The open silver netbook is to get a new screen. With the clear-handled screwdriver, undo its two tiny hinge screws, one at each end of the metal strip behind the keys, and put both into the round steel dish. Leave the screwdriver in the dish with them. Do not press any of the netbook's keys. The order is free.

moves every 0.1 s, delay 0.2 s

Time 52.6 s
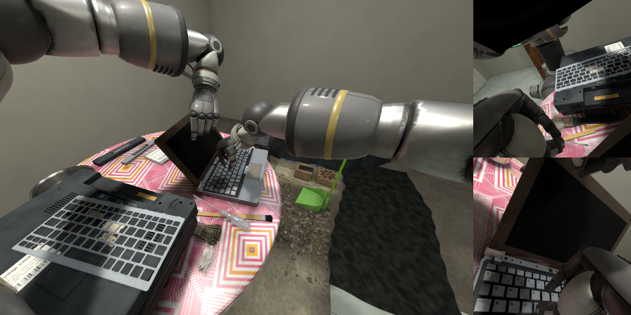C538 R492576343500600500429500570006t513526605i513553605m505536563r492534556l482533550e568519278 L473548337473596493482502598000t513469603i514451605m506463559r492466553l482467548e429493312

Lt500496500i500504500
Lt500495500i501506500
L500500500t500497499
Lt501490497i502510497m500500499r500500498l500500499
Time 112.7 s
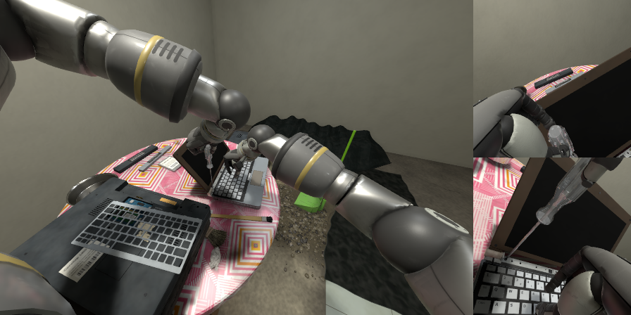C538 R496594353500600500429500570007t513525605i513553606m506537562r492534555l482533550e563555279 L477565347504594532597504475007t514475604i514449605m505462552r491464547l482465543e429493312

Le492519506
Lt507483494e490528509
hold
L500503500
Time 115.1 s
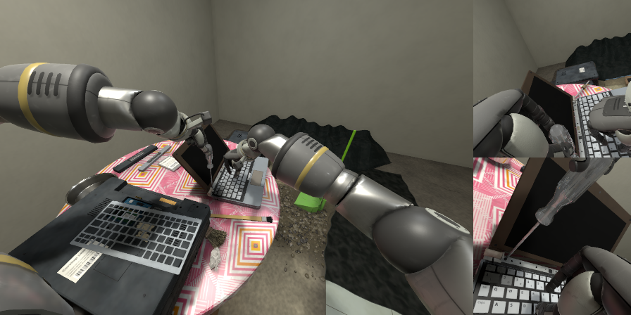C538 R496594353500600500429500570007t513525605i513553606m506537562r492534555l482533550e563555278 L477565347532595506507504400007t519475604i514449605m505462552r491464547l482465543e390512294

L500501501500519499500
L500502501500519499500
L500502501500519500500
L500501501499519500500t498483494i502516494
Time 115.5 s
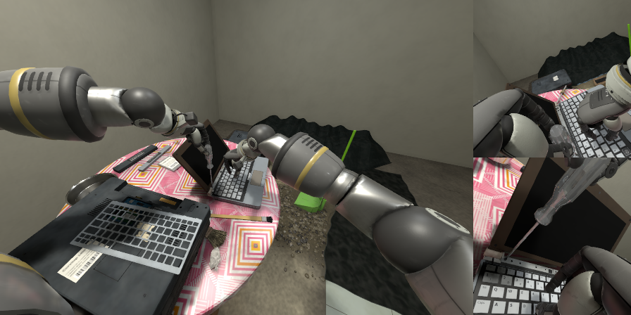C538 R496594353500600500429500570007t513525605i513553606m506537562r492534555l482533550e563555278 L477565348533594496478504403007t519475605i513449605m505462552r491464547l482465543e386515291

L500501501499519500500
L501502501500519500500
L501501501500519500500
L500501501500519500500t498483494
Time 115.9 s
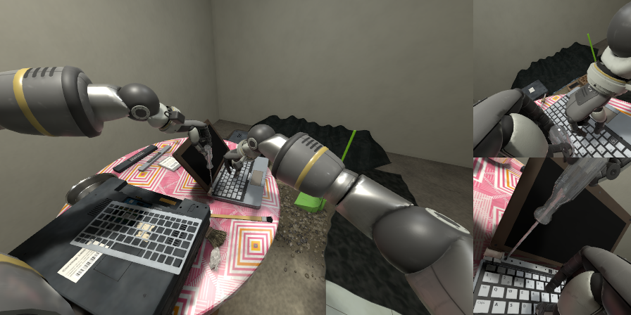C538 R496594353500600500429500570007t513525605i513553606m506537562r492534555l482533550e563555278 L477565348530594487451504413007t518475604i513449605m505462552r491464547l482465543e386516291

L501502501500519500500
L501502500500519501500
L501501500500513501500
Lt498483494i503517493
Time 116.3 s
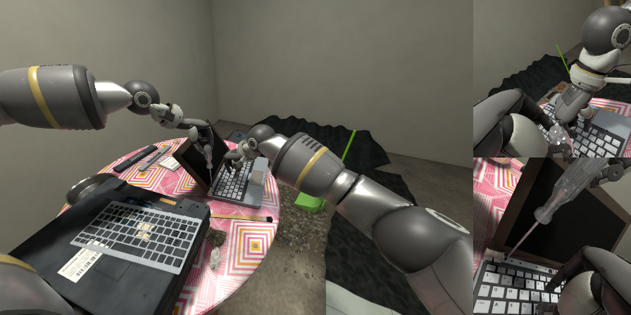C538 R496594353500600500429500570007t513525605i513553606m506537562r492534555l482533550e563555278 L477565348525594479428504431007t517475604i513449605m505462552r491464547l482465543e388515293

hold
L500502499499501500500
hold
hold
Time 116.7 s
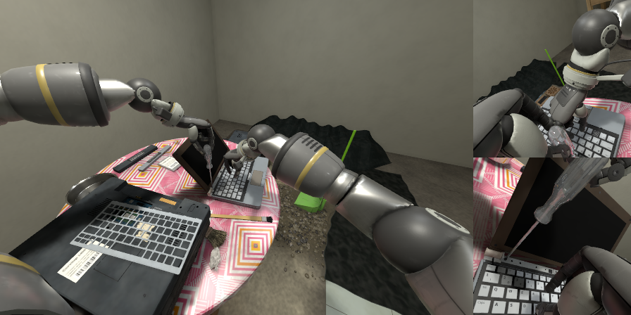C538 R496594353500600500429500570007t513525605i513553606m506537562r492534555l482533550e563555278 L477565348525594478425504434007t515476604i513449605m505462552r491464547l482465543e389515294

hold
L500501500500500501500t498483494
hold
L500501500500505501500
L500500500500513501500
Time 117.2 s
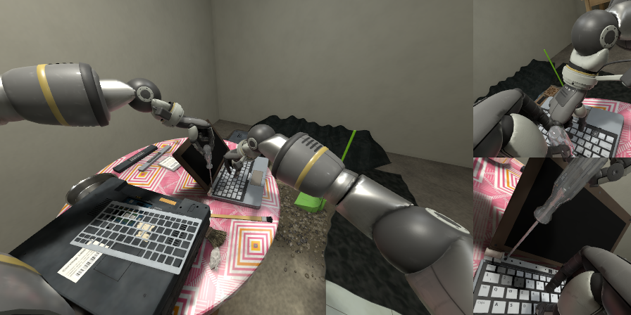C538 R496594353500600500429500570007t513525605i513553606m506537562r492534555l482533550e563555278 L477565348524594477425504435007t514476604i513449605m505462552r491464547l482465543e389515294

L501500500500517500500
L501501500500518500500
L501501500500518500500
L501500501500518500500
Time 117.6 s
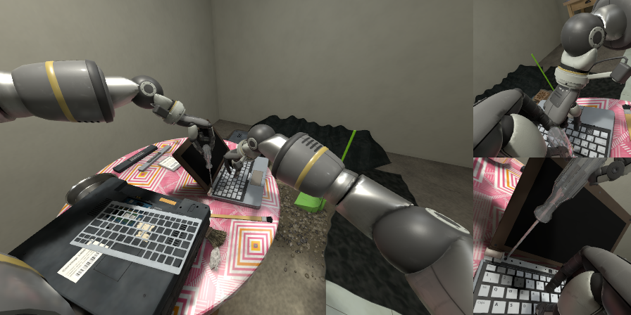C538 R496594353500600500429500570007t513525605i513553606m506537562r492534555l482533550e563555278 L477564348519595473413503450007t513476604i513449605m505462552r491464547l482465543e392514297

L501500501500518500500
L501501500500518500500
L501501500500518500500
L501501500500518500500
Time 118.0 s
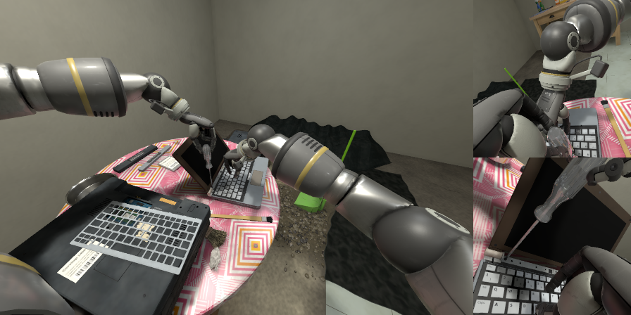C538 R496594353500600500429500570007t513525605i513553606m506537562r492534555l482533550e563555278 L477564348511595469403503476007t512476604i513449605m505462552r491464547l482465543e398514302

L501501500500517500500
L501501500500517500500
L501501500500518500500
L501501500500518500500
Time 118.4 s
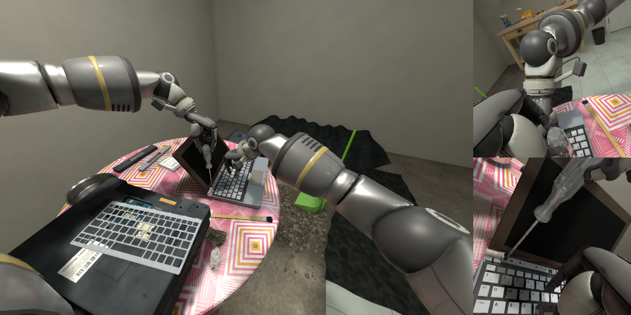C538 R496594353500600500429500570007t513525605i513553606m506537562r492534555l482533550e563555278 L477564348502595467400504503007t512476604i513449605m505462552r491464547l482465543e404513308

L501502500500518500500
L501501500500518500500
L501501499499517501500
L501501499500517501500t502482494i503516494
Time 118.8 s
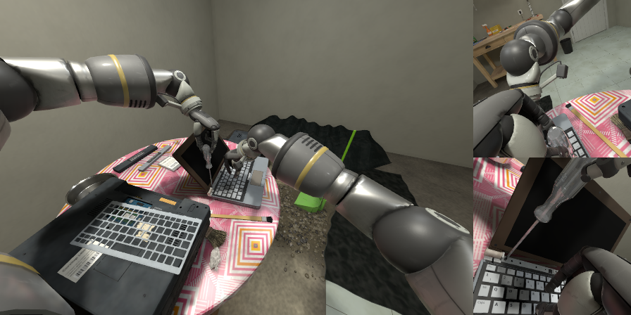C538 R496594353500600500429500570007t513525605i513553606m506537562r492534555l482533550e563555278 L478565348494595468405504531007t512476604i513449605m505462552r491464547l482465543e412513313

L501501500500518500500
L501501500500518500500
L501501499500518500500
L500501499500518500500
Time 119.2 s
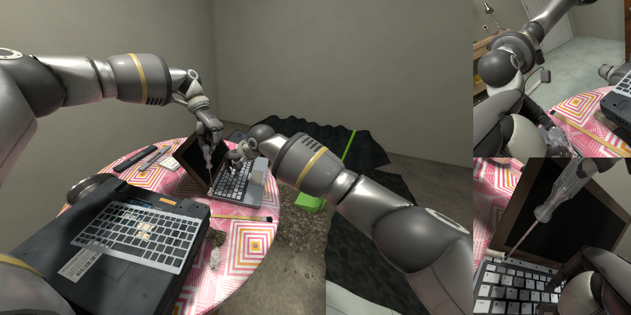C538 R496594353500600500429500570007t513525605i513553606m506537562r492534555l482533550e563555278 L478564347485594471417504555007t513476604i514449605m505462552r491464547l482465543e420513316

L500502500500518501500
L501501499500518501500
L501501499500517500500
L500501500500517500500
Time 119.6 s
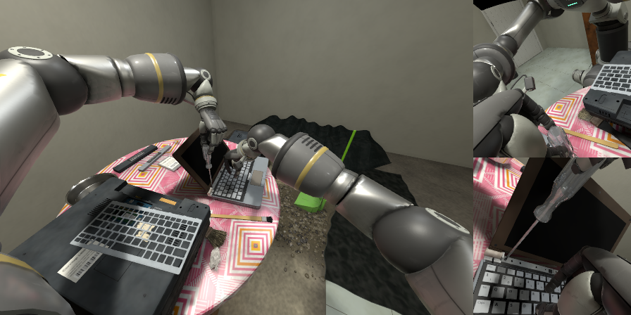C538 R496594353500600500429500570007t513525605i513553606m506537562r492534555l482533550e563555278 L478565347477594476435504576007t513475604i514449605m505462552r491464547l482465543e427513319

L500501500500512500500
L501501500500505500500
L500501500
hold
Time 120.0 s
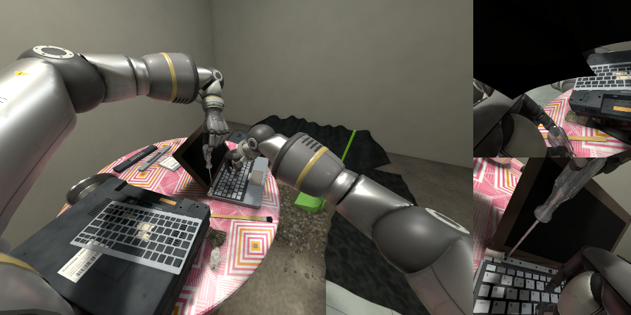C538 R496594353500600500429500570007t513525605i513553606m506537562r492534555l482533550e563555278 L478564347473594481453504588007t513475604i514449605m505462552r491464547l482465543e431513320

hold
L499502500
hold
L500503501500494500500t503483494
L500503501500486500500
L498503501500481500500
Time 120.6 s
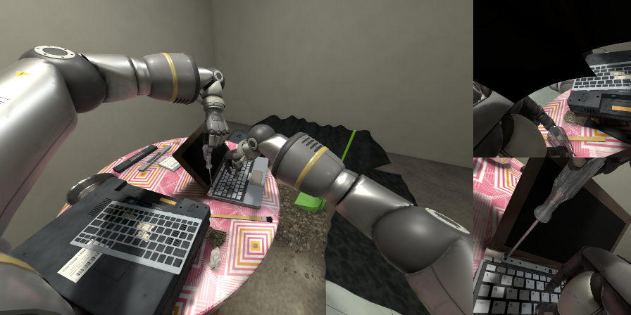C538 R496594353500600500429500570007t513525605i513553606m506537562r492534555l482533550e563555279 L478565347473594481450504587007t513475604i514449605m505462552r491464547l482465543e431513320

L498504501500480500500
L499504501500480500500
L499504501500479500500
L499504501500479500500
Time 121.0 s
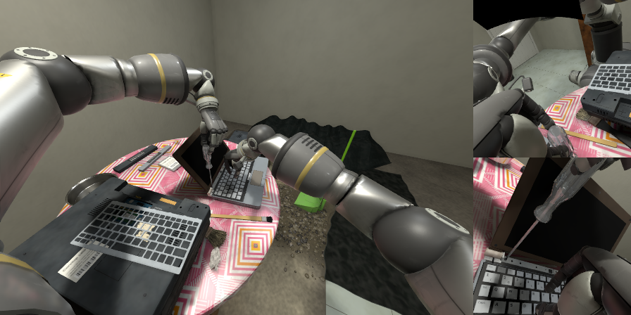C538 R496594353500600500429500570007t513525605i513553606m506537562r492534555l482533550e563555279 L478565347480594474428504569007t514475604i514449605m505462552r491464547l482465543e424513318

L498503501500480500500
L498503501500480500500
L498503501500479500500
L498503501500479500500
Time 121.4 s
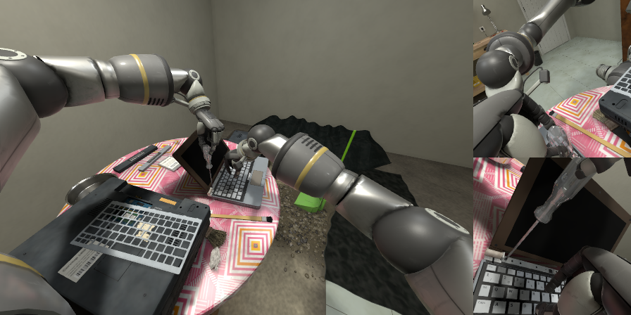C538 R496594353500600500429500570007t513525605i513553606m506537562r492534555l482533550e563555279 L478565347488595469411504545007t512475604i514449605m505462552r491464547l482465543e416513314

L498503501499480500500
L499503500499480500500t506483495
L499503500500479500500
L498503500500479500500
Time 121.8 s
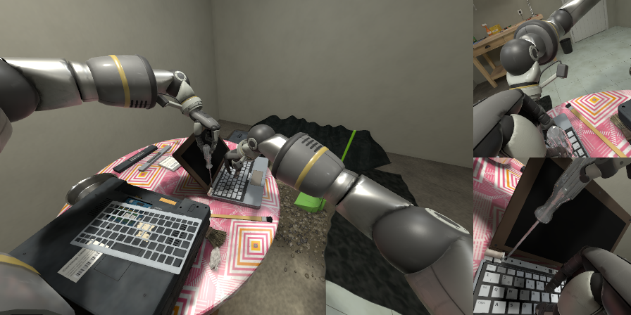C538 R496594353500600500429500570007t513525605i513553606m506537562r492534555l482533550e563555278 L478565348498594467401504517007t511475604i514449605m505462552r491464547l482465543e407513310

L498504500500480500500
L499504501500480500500
L499504500500479500500t508483495
L498503500500479500500
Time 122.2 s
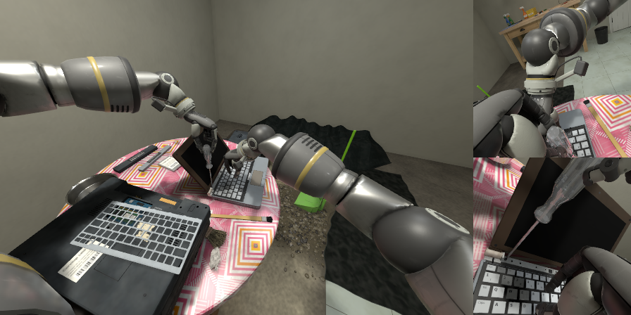C538 R496594353500600500429500570007t513525605i513553606m506537562r492534555l482533550e563555279 L478565348507595468401504487007t511475604i514449605m505462552r491464547l482465543e400514304

L498503500500479500500
L499503500500480500500
L499503499499480500500
L499503499499479499500t509483494
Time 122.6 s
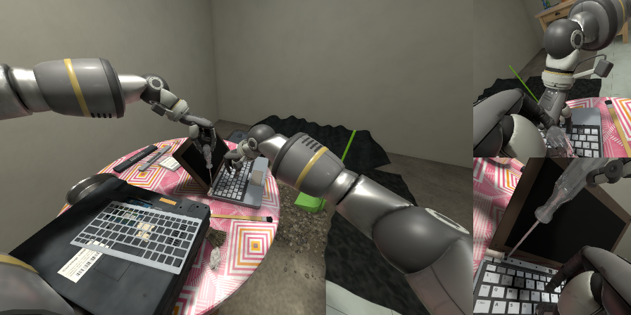C538 R496594353500600500429500570007t513525605i513553606m506537562r492534555l482533550e563555279 L477565348516595472409503459007t511475604i515449605m505462552r491464547l482465543e393514299

L499504499500479499500
L499504500500485500500
hold
Lt510483494
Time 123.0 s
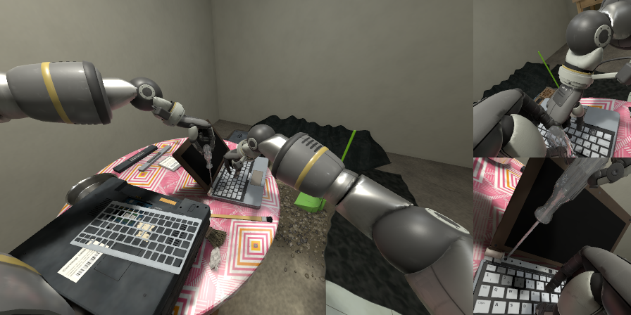C538 R496594353500600500429500570007t513525605i513553606m506537562r492534555l482533550e563555279 L477565348523595478423504436007t511475603i515449605m505462552r491464547l482465543e389514294

hold
hold
hold
hold
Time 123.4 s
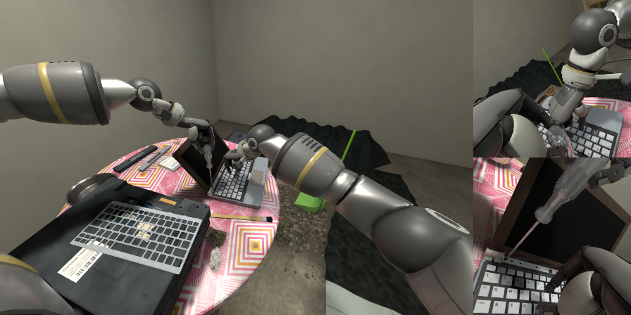C538 R496594353500600500429500570007t513525605i513553606m506537562r492534555l482533550e563555279 L477565348523595478424504436007t513475603i515449605m505462552r491464547l482465543e389514294

hold
hold
hold
hold
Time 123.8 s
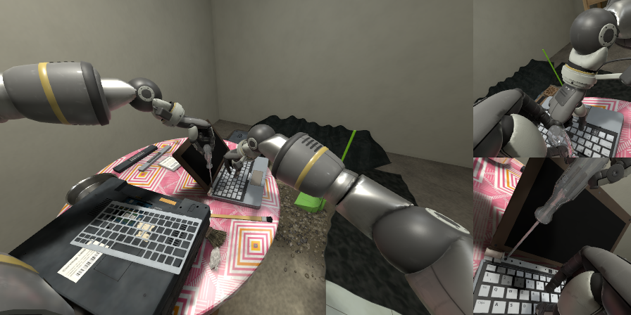C538 R496594353500600500429500570007t513525605i513553606m506537562r492534555l482533550e563555278 L477565348523595478424504436007t513475604i515449605m505462552r491464547l482465543e389514294

L499503499
L499504499499494499500
L499504499500486499500
L499503499500481500500
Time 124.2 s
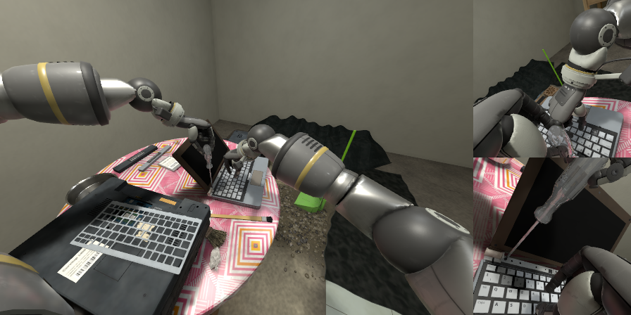C538 R496594353500600500429500570007t513525605i513553606m506537562r492534555l482533550e563555278 L477565348525594478426504433007t513475603i515449605m505462552r491464547l482465543e389514294

L499503499499480500500
L500503499499480500500
L500503499499480500500
L499504499500480500500
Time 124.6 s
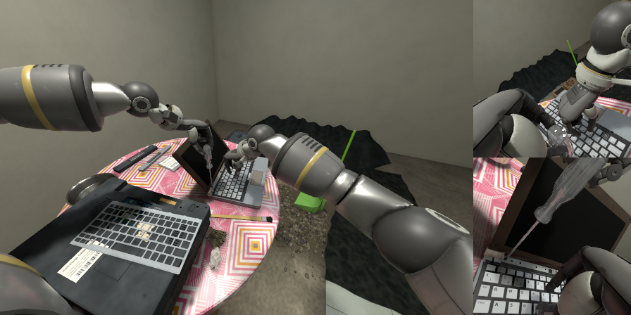C538 R496594353500600500429500570007t513525605i513553606m506537562r492534555l482533550e563555278 L477565348529595486447504415007t513475603i515449605m505462552r491464547l482465543e387513291

L499504499500480500500
L499503498499480500500
L500503498499480500500
L500504499500480500500
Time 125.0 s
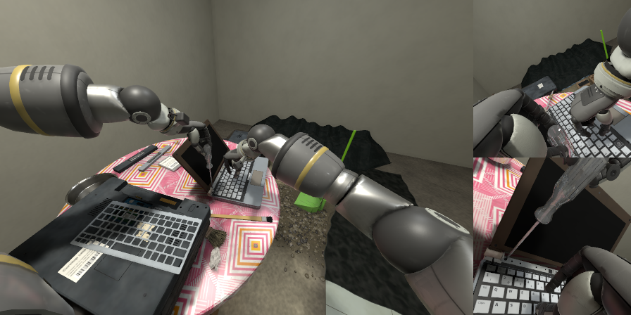C538 R496594353500600500429500570007t513525605i513553606m506537562r492534555l482533550e563555279 L477565348532595495473504404007t513475603i515449605m505462552r491464547l482465543e387512291

L500504499500480500500
L500504499499479499500
L500504499499479499500
L500504498500480500500
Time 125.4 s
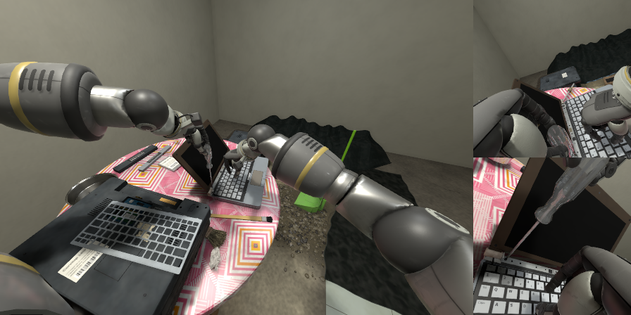C538 R496594353500600500429500570007t513525605i513553606m506537562r492534555l482533550e563555279 L477565348533594505503504400007t513475603i515449605m505462552r491464547l482465543e390509294

L500504498500480500500
L500504499499480500500
L501504499499480500500
L501504499499480500500
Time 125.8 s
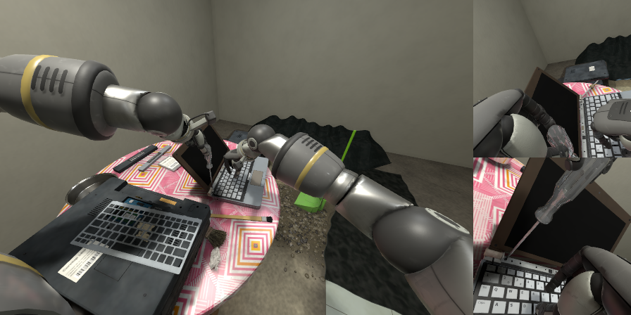C538 R496594353500600500429500570007t513525605i513553606m506537562r492534555l482533550e563555279 L477565347530594514531504405007t513475603i515449605m505462552r491464547l482465543e397503298

L500504498499480500500
L500505499499480500500
L501504499500480500500
L501504499500479500500
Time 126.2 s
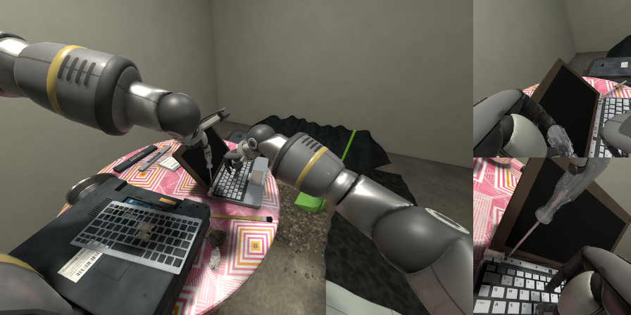C538 R496594353500600500429500570007t513525605i513553606m506537562r492534555l482533550e563555279 L477565347525594522557504418007t513475603i515449605m505462552r491464547l482465543e406498304

L500504499499479500500
L500504499499480500500
L500504499499480500500
L501504499499480500500
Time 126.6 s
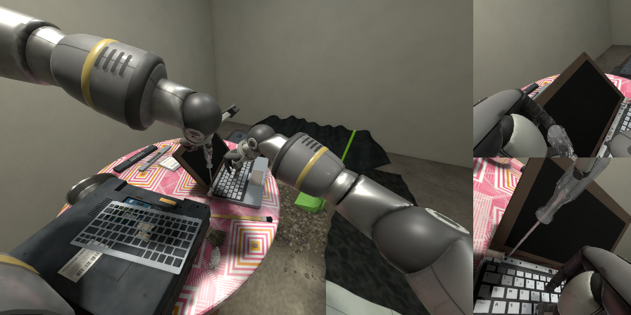C538 R496594353500600500429500570007t513525605i513553606m506537562r492534555l482533550e563555279 L477565347517594528578504438007t513475603i515449605m505462552r491464547l482465543e416494308

L501504499500480500500
L501504499500480500500
L501504500499480500500
L501504500499485500500
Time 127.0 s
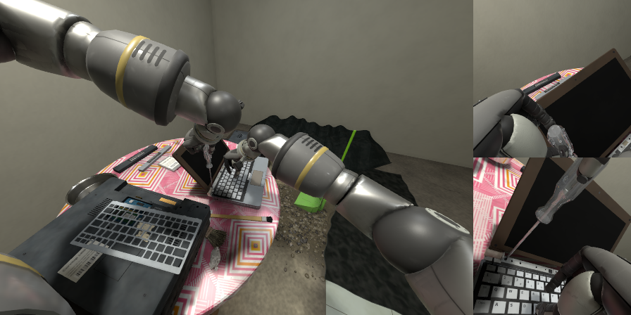C538 R496594353500600500429500570007t513525605i513553606m506537562r492534555l482533550e563555279 L477565347508594532593504463007t513475603i515449605m505462552r491464547l482465543e425493311

L500504500
L499504500500497499500
hold
Le491520506
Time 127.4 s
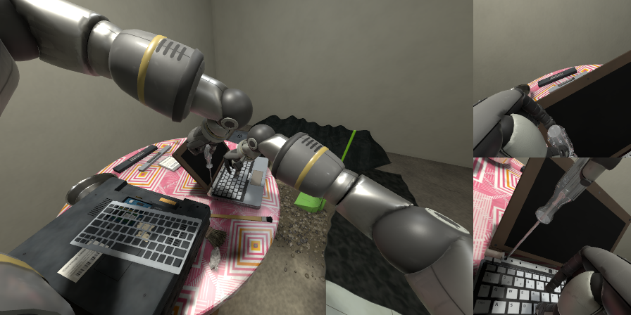C538 R496594353500600500429500570007t513525605i513553606m506537562r492534555l482533550e563555279 L477565347504594533597504475007t513475603i515449605m505462552r491464547l482465543e428493313

Le490523507
hold
hold
hold
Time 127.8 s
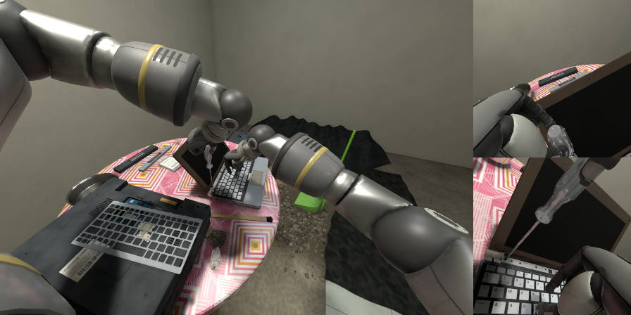C538 R496594354500600500429500570007t513525605i513553606m506537562r492534555l482533550e563555279 L477565347504594533597504476007t513475603i515449605m505462552r491464547l482465543e426499314

hold
Lt508484495i501518493
hold
hold
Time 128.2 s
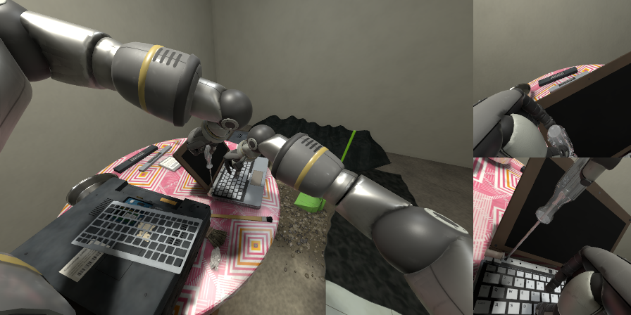C538 R496594354500600500429500570007t513525605i513553606m506537562r492534555l482533550e563555279 L477565347504594533597504476007t513475604i514449605m505462552r491464547l482465543e426499314

L500502501499500500500i503516494
L500502501499506500500
L499502501499514500500
L498502500500517499500
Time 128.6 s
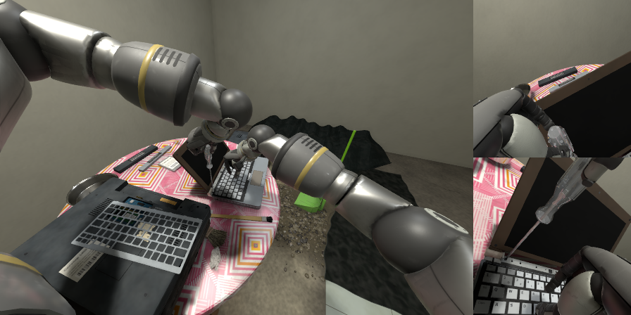C538 R496594353500600500429500570007t513525605i513553606m506537562r492534555l482533550e563555278 L477565347505595532596504472008t514476604i513449605m505462552r491464547l482465543e425499314

L499502500500518499500
L499501501500519500500
L499501501500519500500
L499502500500518499500
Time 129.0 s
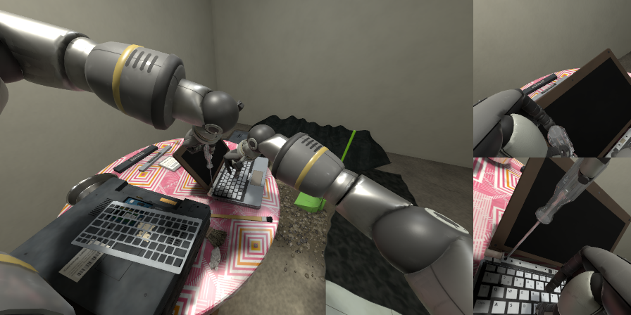C538 R496594353500600500429500570007t513525605i513553606m506537562r492534555l482533550e563555278 L477565347514595529584504446008t514476604i514449605m505462552r491464547l482465543e417499311

L499501500500518499500t500483495
L499501501499519499500
L500501501499519499500
L500501501500519500500
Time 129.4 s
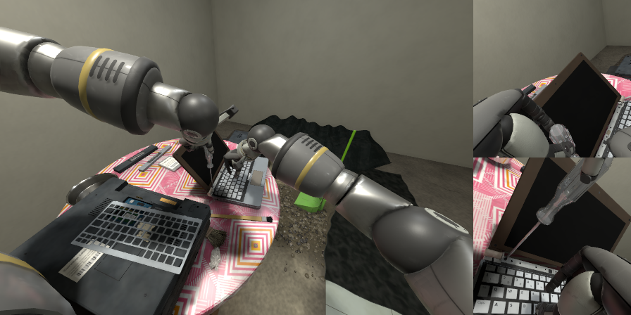C538 R496594353500600500429500570007t513525605i513553606m506537562r492534555l482533550e563555279 L477565348522595524565504424007t520476604i513450605m505462552r491464547l482465543e408502306

L500502501500519500500t498483494
L499502501500519499500
L499501501500518499500t497483494i503516494
L500501501500518500500
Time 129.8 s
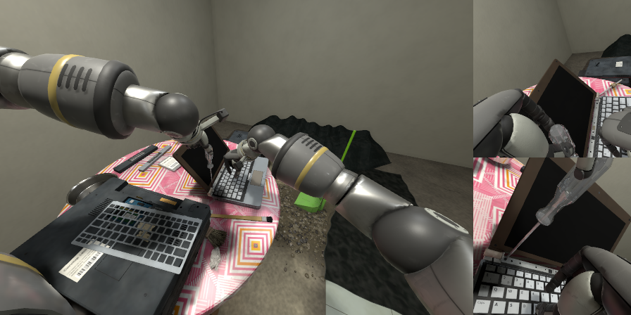C538 R496594354500600500429500570007t513525605i513553606m506537562r492534555l482533550e563555278 L477565348528595516541504409007t519476604i513450605m505462552r491464547l482465543e398506301

L500502501500519500500
L500502501500519500500
L500501501499519500500
L500502501499519500500
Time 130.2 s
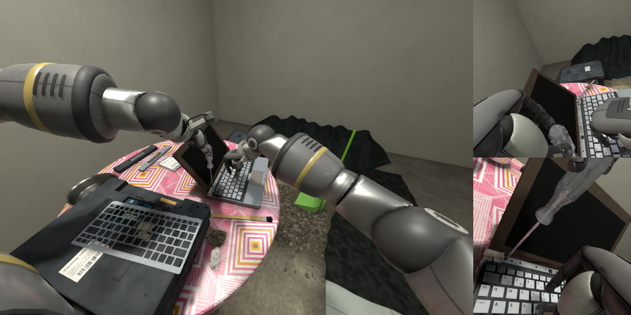C538 R496594354500600500429500570007t513525605i513553606m506537562r492534555l482533550e563555279 L477565348532595508513504401007t517476604i515449605m505462552r491464547l482465543e391511296

L499502501500518499500t498483495i501517493
L499502501500518499500
L500502501499519500500
L501502502499519500500
